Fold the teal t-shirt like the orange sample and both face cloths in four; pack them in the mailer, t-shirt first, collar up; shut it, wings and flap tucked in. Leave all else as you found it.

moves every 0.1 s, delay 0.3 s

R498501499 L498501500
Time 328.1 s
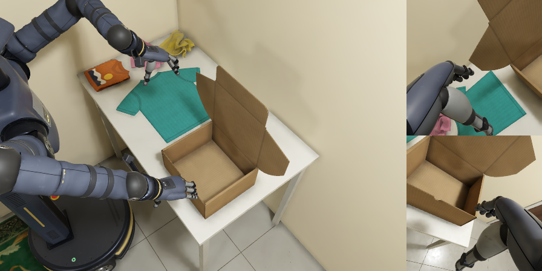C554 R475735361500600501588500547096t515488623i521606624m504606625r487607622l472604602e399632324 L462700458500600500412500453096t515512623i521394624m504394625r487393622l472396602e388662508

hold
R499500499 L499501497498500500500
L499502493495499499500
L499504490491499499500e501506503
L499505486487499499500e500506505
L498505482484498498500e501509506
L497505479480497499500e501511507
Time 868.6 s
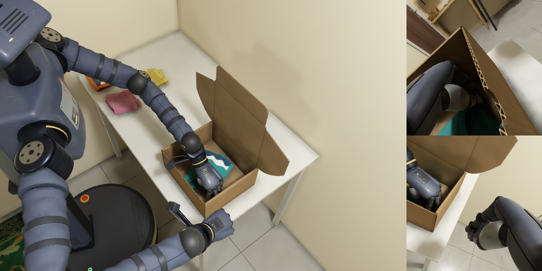C554 R507743342495597522581491558000t513541624i522549625m504551625r487551621l472553609e424674274 L504781385508599489442514580000t515461626i522446627m504447627r487453622l472451610e435720470

L497503500t502483493i498509496m500503497r500495500l499495500
Lt500500497i499493500m500492498r500487500l499488501
L497500500t500512498i499487499m500484500r500484500l500482500
Lt500515499i500484500m501486500r500483500l500486500
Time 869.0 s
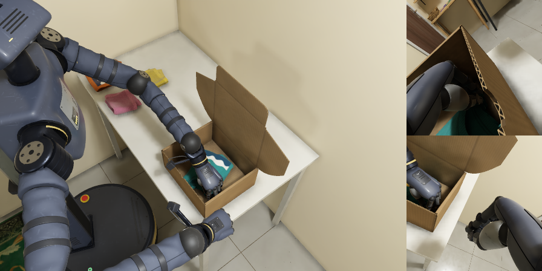C554 R507743342495597522581491558000t513541624i522549625m504551625r487551621l472553609e424674274 L504782385508599489442514580000t515461626i522446627m504447627r487453622l472451610e435720469

Ri500502500 L497499501t500515500i500489499r500491500l501493499
L497493502t500506500i500496499m500498499r500494500l501494499
L497486502
L497481503501500501500i500501500e508488504
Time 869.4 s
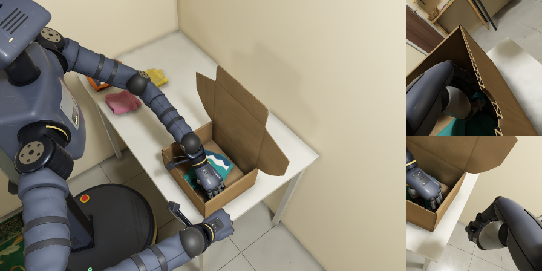C554 R507743341495597522581491558000t513541624i522549625m504551625r487551621l472553609e424674274 L504782384508599489442514580024t515471624i521433626m504432626r487435622l472434610e435720469

L497479505503500502500l500499500
L496476508504500503500
L495474509504500503500
L494474511504500503500
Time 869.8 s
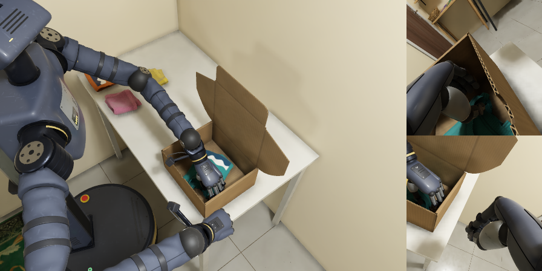C554 R507743342495597522581491558000t513541624i522549625m504551625r487551621l472553609e424674274 L503776386507599490442512580028t515475624i521431625m504432625r487431622l473429609e436718472

L492476512504500503500
L491477514505500504500
L491479516506500504500
L490481517506500504500
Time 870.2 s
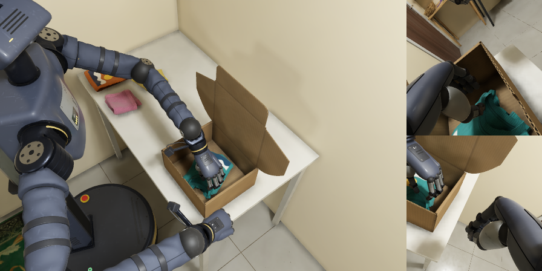C554 R507743341495597522581491558000t513541624i522549625m504551625r487551621l472553609e424675274 L502765390503600496441505581028t515475624i521432625m504432625r487431622l473429609e439712477

L489484518506500504500
L488486518505500504500
L489488518504500504500e501488511
L490491517504500503500
